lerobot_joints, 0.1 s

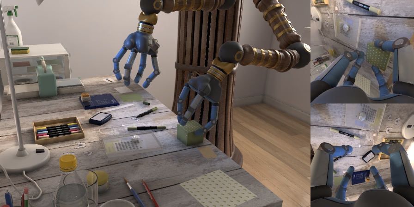R joints -67 81 93 99 -82 -73 53, 727 -89 191, 21 -17 -96, 6 -98 19, 85, tips 0 -52 179, 52 0 179, 0 52 179, -52 0 179. L joints 52 47 -81 98 53 -65 43, 781 134 86, 42 -43 -80, -91 -19 -37, 49, tips 0 60 178, 7 3 178, -3 -8 178, -62 -2 179. Torso joints 331. Camera 1735 407 519, -87 -35 -35, -38 93 1
{"right_j1.pos": -66.6, "right_j2.pos": 80.6, "right_j3.pos": 93.1, "right_j4.pos": 99.1, "right_j5.pos": -81.9, "right_j6.pos": -72.6, "right_j7.pos": 52.6, "right_grip.pos": 43, "right_thumb_x.pos": 0.0, "right_thumb_y.pos": -52.1, "right_thumb_z.pos": 178.9, "right_index_x.pos": 52.3, "right_index_y.pos": -0.1, "right_index_z.pos": 179.1, "right_middle_x.pos": -0.2, "right_middle_y.pos": 52.2, "right_middle_z.pos": 178.7, "right_ring_x.pos": -52.3, "right_ring_y.pos": 0.0, "right_ring_z.pos": 178.9, "left_j1.pos": 52.3, "left_j2.pos": 47.3, "left_j3.pos": -81.5, "left_j4.pos": 97.8, "left_j5.pos": 53.1, "left_j6.pos": -64.9, "left_j7.pos": 42.5, "left_grip.pos": 25, "left_thumb_x.pos": 0.0, "left_thumb_y.pos": 60.2, "left_thumb_z.pos": 178.4, "left_index_x.pos": 7.5, "left_index_y.pos": 3.1, "left_index_z.pos": 178.0, "left_middle_x.pos": -3.0, "left_middle_y.pos": -8.2, "left_middle_z.pos": 178.1, "left_ring_x.pos": -62.3, "left_ring_y.pos": -1.7, "left_ring_z.pos": 178.8, "t1.pos": 331.4}

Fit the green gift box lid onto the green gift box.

{"right_j1.pos": -66.6, "right_j2.pos": 80.6, "right_j3.pos": 93.1, "right_j4.pos": 99.1, "right_j5.pos": -81.9, "right_j6.pos": -72.6, "right_j7.pos": 52.6, "right_grip.pos": 43, "right_thumb_x.pos": 0.0, "right_thumb_y.pos": -51.9, "right_thumb_z.pos": 178.9, "right_index_x.pos": 52.4, "right_index_y.pos": 0.0, "right_index_z.pos": 179.1, "right_middle_x.pos": 0.0, "right_middle_y.pos": 51.6, "right_middle_z.pos": 178.8, "right_ring_x.pos": -53.0, "right_ring_y.pos": 0.0, "right_ring_z.pos": 178.9, "left_j1.pos": 53.2, "left_j2.pos": 46.5, "left_j3.pos": -82.0, "left_j4.pos": 98.7, "left_j5.pos": 52.0, "left_j6.pos": -64.3, "left_j7.pos": 42.3, "left_grip.pos": 17, "left_thumb_x.pos": 0.0, "left_thumb_y.pos": 57.1, "left_thumb_z.pos": 177.4, "left_index_x.pos": 1.9, "left_index_y.pos": -0.1, "left_index_z.pos": 175.1, "left_middle_x.pos": 0.1, "left_middle_y.pos": -4.3, "left_middle_z.pos": 175.1, "left_ring_x.pos": -56.5, "left_ring_y.pos": 2.5, "left_ring_z.pos": 178.2, "t1.pos": 331.4}
